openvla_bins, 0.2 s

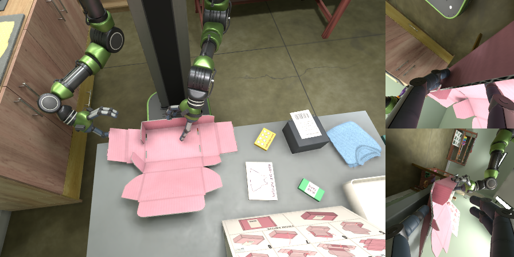R -309 -17 856, 99 7 13, 13 -79 -59, 76, tips 0 -48 145, 12 45 147, -12 45 147. L -79 -26 885, -62 37 69, 49 87 -2, 75, tips 0 75 146, 12 -7 148, -12 -26 147. Base. Camera 819, -5 -46 -89

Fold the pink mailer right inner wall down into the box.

146 121 119 114 136 107 153 128 128 128 128 128 128 128 128 128 128 128 128 128 128 128 157 128 128 128 128 128 128 128 128 128 128 128 128
